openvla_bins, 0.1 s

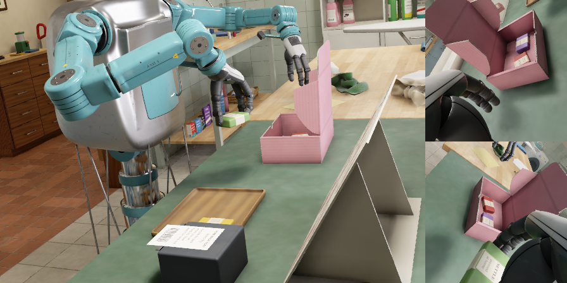R 45 -62 1295, 12 95 29, 69 -29 67, 66, tips 16 6 125, 21 86 126, 4 87 125. L 270 -199 1770, 13 95 29, -27 -25 93, 73, tips 15 -3 125, 21 -91 125, 4 -91 125. Base. Camera 501, -13 -95 -29

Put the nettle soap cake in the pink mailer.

140 124 146 129 137 131 137 128 128 128 128 128 128 128 128 128 128 128 128 128 128 128 193 128 128 128 128 128 128 128 128 128 128 128 128
